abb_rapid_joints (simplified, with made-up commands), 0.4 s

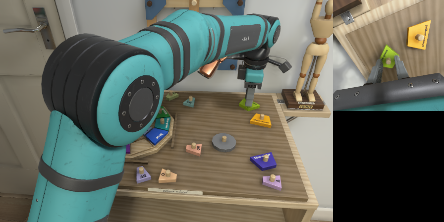R joints 26 27 78 0 75 -114, 831 -375 44, 0 0 -100, -100 4 0, 30. Camera 81 -276 541, 78 18 -60, 20 -98 -4
MoveAbsJ [26.0,27.0,77.8,0.0,74.8,-113.8], v10, fine, tool0;
g_MoveTo 29.6;

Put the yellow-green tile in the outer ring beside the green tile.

MoveAbsJ [26.0,27.0,77.3,0.1,75.4,-113.8], v10, fine, tool0;
g_MoveTo 0.0;
